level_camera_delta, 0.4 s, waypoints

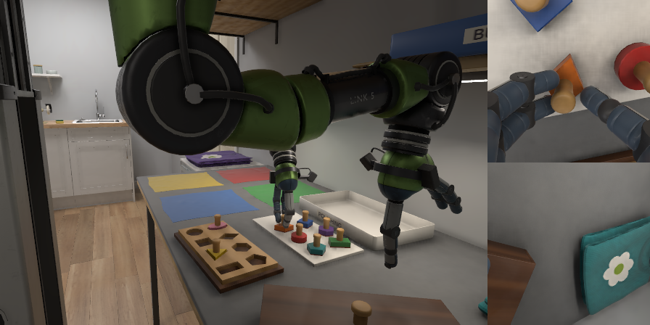R 287 200 455, 43 88 21, 79 -48 38, 126, tips 0 -75 146, 12 74 147, -12 74 147. L 110 306 755, 0 100 0, 14 0 -99, 17, tips 0 18 145, 12 -16 147, -12 -16 147. Base. Camera 1147, 0 20 98, 100 -1 0

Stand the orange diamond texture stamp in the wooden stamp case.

R500500500 L500500500500500500488t500495500i500508500m500507500
